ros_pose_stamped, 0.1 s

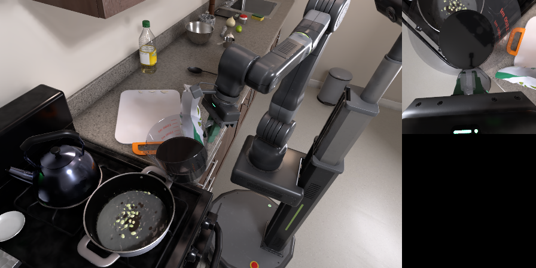R 236 315 1181, 15 18 -97, 76 -65 0, 12. Camera 89 822 1685, 23 -69 -69, -92 -39 8
pose: {position: {x: 0.2357, y: 0.3151, z: 1.1806}, orientation: {x: -0.901, y: -0.418, z: -0.107, w: 0.048}}
gripper: {position: 0.0119}

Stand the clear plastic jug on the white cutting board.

pose: {position: {x: 0.2759, y: 0.2905, z: 1.2014}, orientation: {x: -0.893, y: -0.419, z: -0.148, w: 0.067}}
gripper: {position: 0.0000}
